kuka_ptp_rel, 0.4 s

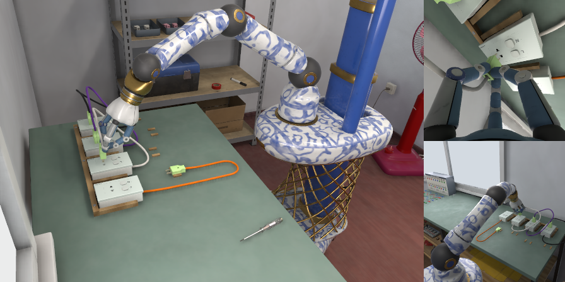R joints 15 52 40 67 -48 45 -84, 761 66 100, 49 1 -87, -40 89 -22, 6, tips 0 -16 147, 1 1 142, -12 10 147. Torso joints 429. Base. Camera 861 966 686, -36 -76 -54, -92 40 5

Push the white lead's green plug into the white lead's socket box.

PTP_REL {A1 0.85, A2 4.25, A3 3.60, A4 -7.16, A5 3.86, A6 5.99, A7 -7.81}
GRIP(0.0)
